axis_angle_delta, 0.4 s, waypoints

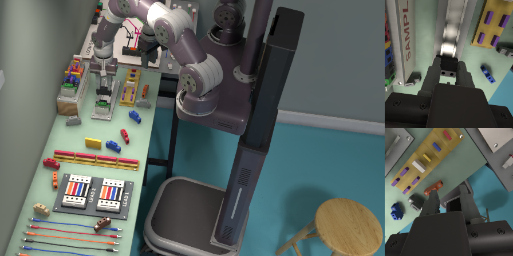R 345 -185 123, 0 0 -100, -34 -94 0, 37. L 458 -1 110, 0 0 -100, -98 -21 0, 29. Base. Camera -127 1296 1378, 12 -69 -72, -95 -28 11

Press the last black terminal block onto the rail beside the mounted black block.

right position: 0.0 0.0 0.0
left position: 0.0 0.2 -0.8; gripper: 0.0
base: 0.0 0.0 0.0
